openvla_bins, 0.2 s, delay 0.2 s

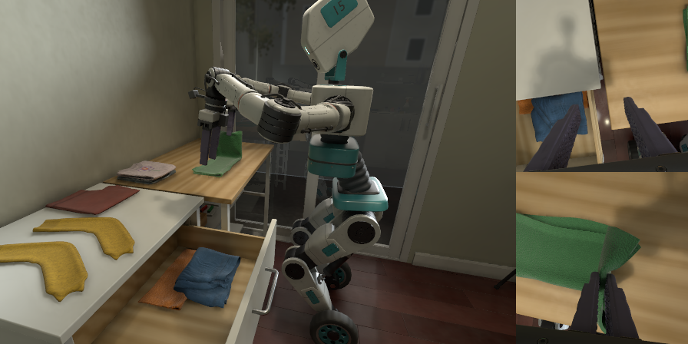R -147 -201 1319, -12 97 22, 22 -19 96, 9. L -169 -47 865, -20 91 37, 23 -33 92, 61. Base. Camera 1163, 3 -94 -34

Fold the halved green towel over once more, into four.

124 129 112 131 128 130 11 128 128 128 128 128 128 122 128 128 128
